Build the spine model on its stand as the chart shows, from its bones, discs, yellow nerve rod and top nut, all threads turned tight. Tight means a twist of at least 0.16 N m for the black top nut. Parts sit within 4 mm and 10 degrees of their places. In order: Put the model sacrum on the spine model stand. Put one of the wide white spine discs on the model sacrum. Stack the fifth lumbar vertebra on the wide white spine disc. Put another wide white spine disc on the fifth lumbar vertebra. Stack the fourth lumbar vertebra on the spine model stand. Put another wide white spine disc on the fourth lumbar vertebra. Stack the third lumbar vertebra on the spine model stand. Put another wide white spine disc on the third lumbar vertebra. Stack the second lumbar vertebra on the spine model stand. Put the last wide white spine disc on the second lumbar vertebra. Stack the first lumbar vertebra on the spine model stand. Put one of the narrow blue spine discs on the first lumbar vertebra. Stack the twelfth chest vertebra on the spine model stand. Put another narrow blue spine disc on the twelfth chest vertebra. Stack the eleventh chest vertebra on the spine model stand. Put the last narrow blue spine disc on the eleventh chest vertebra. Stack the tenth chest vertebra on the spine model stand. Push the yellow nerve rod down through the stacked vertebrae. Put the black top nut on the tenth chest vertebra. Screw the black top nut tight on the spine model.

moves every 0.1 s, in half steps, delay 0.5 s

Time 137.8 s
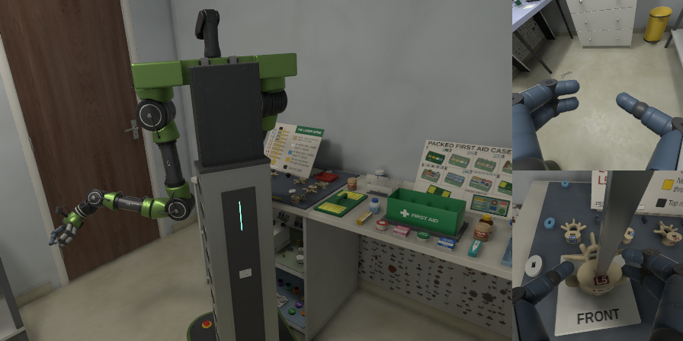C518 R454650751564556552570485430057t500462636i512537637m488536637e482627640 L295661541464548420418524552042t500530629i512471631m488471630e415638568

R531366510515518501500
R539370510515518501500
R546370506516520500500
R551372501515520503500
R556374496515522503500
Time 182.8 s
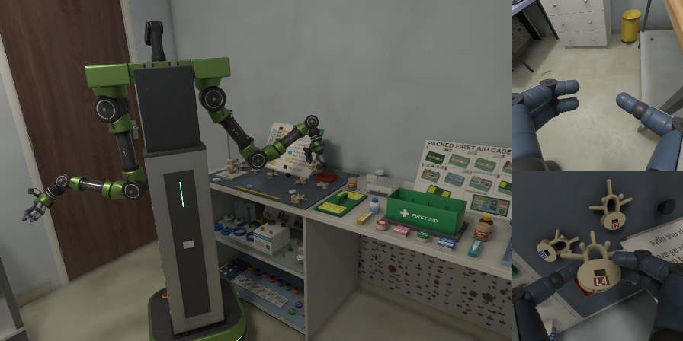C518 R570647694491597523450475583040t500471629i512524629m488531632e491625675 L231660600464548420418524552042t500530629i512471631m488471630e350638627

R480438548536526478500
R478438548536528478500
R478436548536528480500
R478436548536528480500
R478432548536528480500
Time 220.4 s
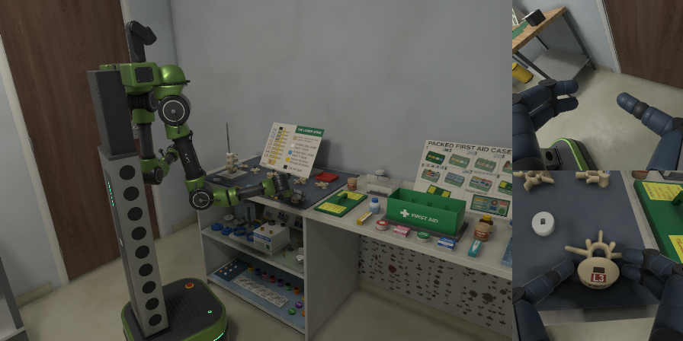C518 R539670640562558554573483434057t500462636i512536636m488537637e432638588 L325661765410543494514543589044t500531629i512470631m488470631e355638669

Rt500501499i500501500m500499499
Rt500503498i500499499m500497498
hold
Rt500506497i500495498m500494498
Rm500493497
hold
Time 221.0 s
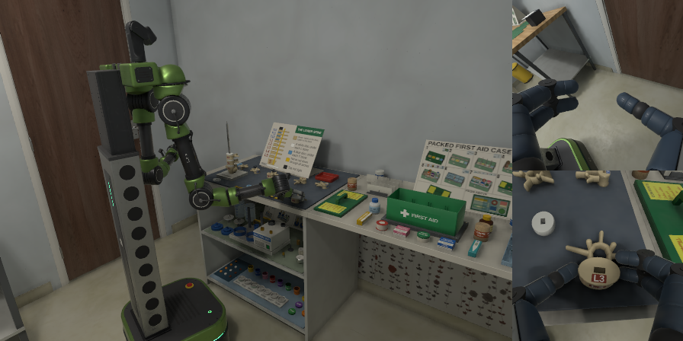C518 R539670640562558554573483434043t500470631i512528632m488531632e432638588 L325661765410543494514543589044t500531629i512470631m488470631e355638669

Rt500505498i500497499m500492497
Rm500492498
hold
R500494500
R500488500
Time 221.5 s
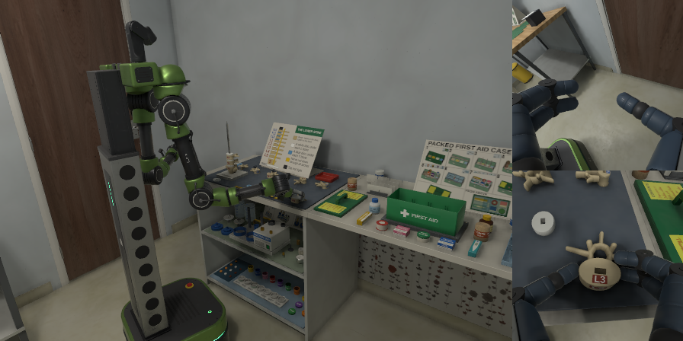C518 R539670640562558554573483434040t500471629i512526630m488531631e432638588 L325661765410543494514543589044t500531629i512470631m488470631e355638669

R498470502
R497446505
R488424521500498500500
R477412544500496500500
R462410568498494500500
R453414584498494500500
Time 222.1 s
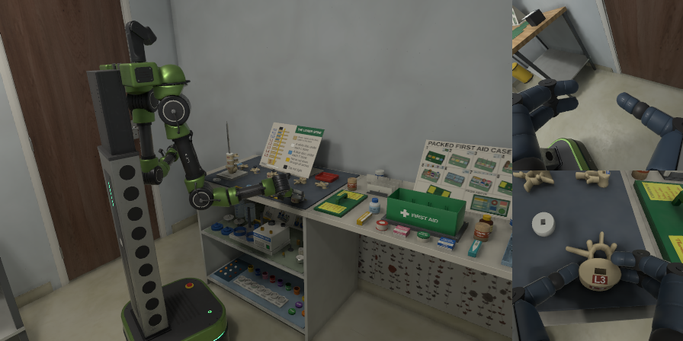C518 R539669641562558554573483434038t500471629i512523629m488530631e432638588 L325661765410543494514543589044t500531629i512470631m488470631e355638669

R444420590498494500500
R439424594498492500500
R435426592500492500500
R432428591
R430430591502494500500
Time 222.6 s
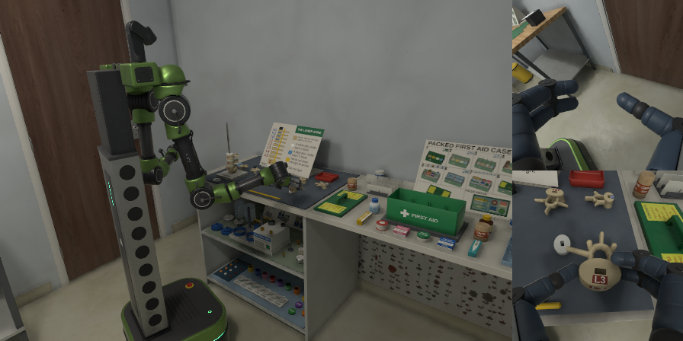C518 R536655647561558554574483435038t500471629i512523629m488530631e433637589 L325661765410543494514543589044t500531629i512470631m488470631e355638669

R430430591502494500500
R433430593
R435430594500496502500
R435428594500496502500
R437428594502496502500
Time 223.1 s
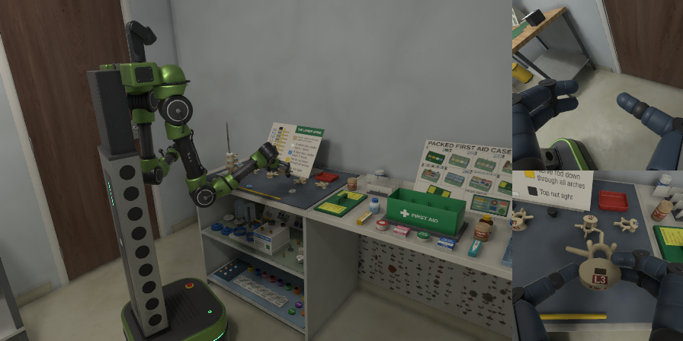C518 R526641664558559556577482438038t500471629i512523629m488530631e433637593 L325661765410543494514543589044t500531629i512470631m488470631e355638669

R437426594
R438424592504496499500
R436422590
R435420586
R433420585504498499500
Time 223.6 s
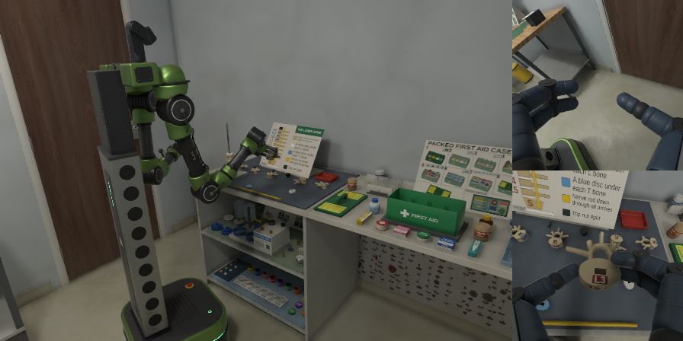C518 R512626684556559557579483441038t500471629i512523629m488530631e436636600 L325661765410543494514543589044t500531629i512470631m488470631e355638669

R430420581504498499500
R426422580
R424424581502498500500
R422428581502498500500
R418432584
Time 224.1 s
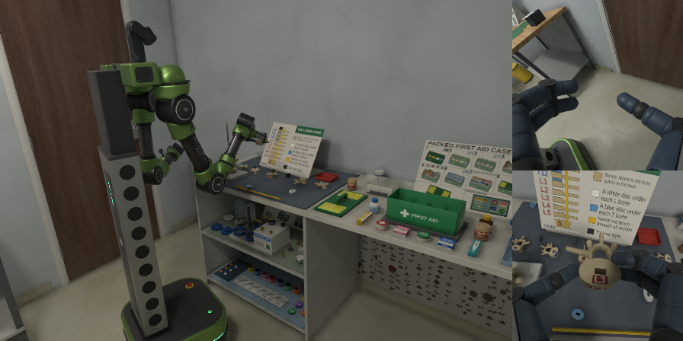C518 R498609706555559559580483442038t500471629i512523629m488530631e440632614 L325661765410543494514543589044t500531629i512470631m488470631e355638669

R414436583
R412440581
R407448580
R403454579500500500500
R409468569
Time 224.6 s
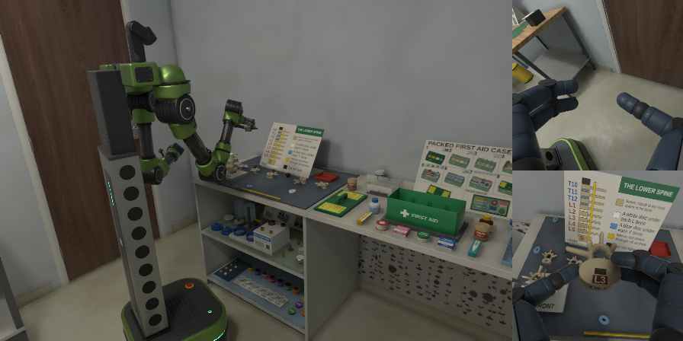C518 R483594724555557561580484443038t500471629i512523629m488530631e441624631 L325661765410543494514543589044t500531629i512470631m488470631e355638669

R422488554
R444504535500500500500
R467512518
R485512505t500504499m500491497
hold
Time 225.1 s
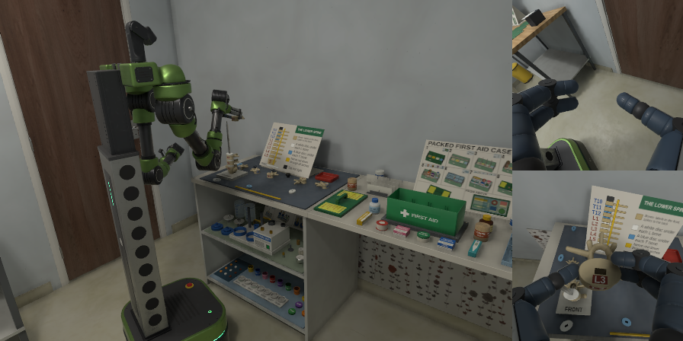C518 R465582742555557561580484443038t500471629i512523629m488530631e434615647 L324661765410543494514543589044t500531629i512470631m488470631e355638669

hold
hold
hold
hold
R500502498502496498500
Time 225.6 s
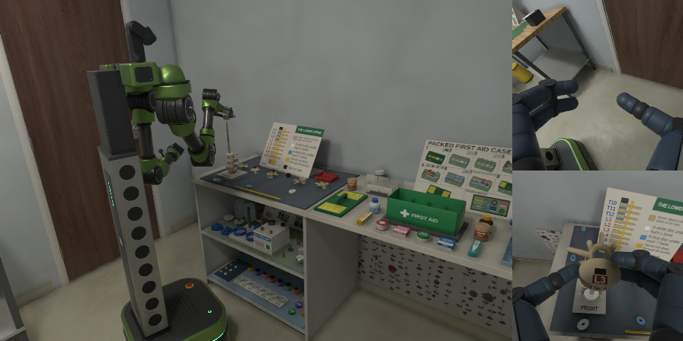C518 R454582750555558560580483443038t500471629i512523629m488530631e428612651 L324661765410543494514543589044t500531629i512470631m488470631e355638669

R500506500503492495500
R500508500
R500508498
R499506496502498500500
R499508496
R499510496
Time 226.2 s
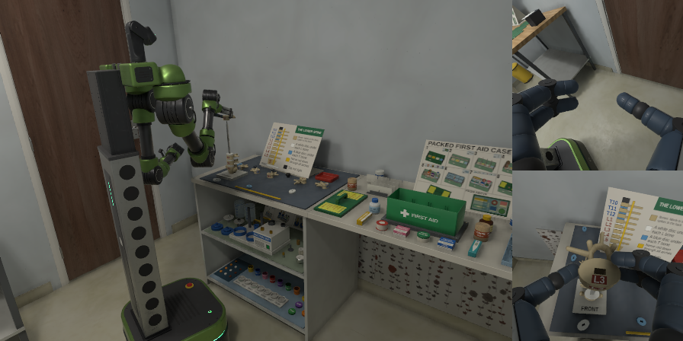C518 R454583751555557561581483443038t500471629i512523629m488530631e428613651 L324661765410543494514543589044t500531629i512470631m488470631e355638669

R499512496
R499514496
R500514498
R500512498
R500512498
